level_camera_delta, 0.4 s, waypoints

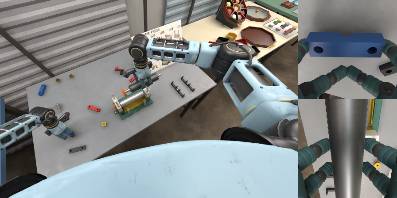R -32 501 367, 1 100 0, -52 0 85, 36, tips 18 -26 130, 19 26 130, -19 26 130, -19 -26 130. L -506 705 129, -10 97 -23, 93 0 -38, 83, tips 18 47 131, 19 -52 131, -19 -6 124, -19 5 123. Base. Camera 741, 0 88 47, 100 0 0

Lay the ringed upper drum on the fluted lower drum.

R414549488501500501485t500524491i500464483m500464483r500537483 L500500500500500500485t500465494i500553488m500509495r500491495 B500500500
